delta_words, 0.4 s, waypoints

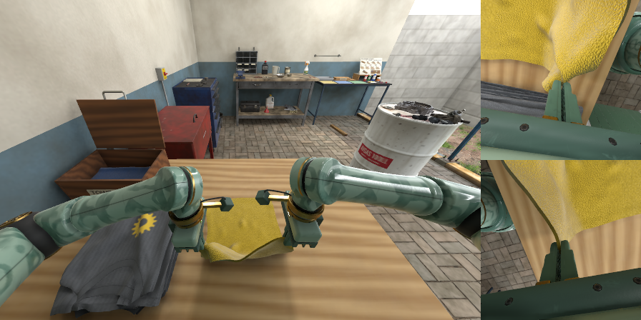R 121 402 210, -7 100 1, 0 -1 100, 3. L -107 425 211, 4 100 0, 1 0 -100, 2. Base. Head 0 36. Camera 1396, 0 59 81, 100 0 0

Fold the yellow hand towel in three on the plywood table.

R right 3 down 12 away 2 tipnear 2 ccw 1 close 3 L down 12 near 2 tipnear 2 ccw 1 close 1
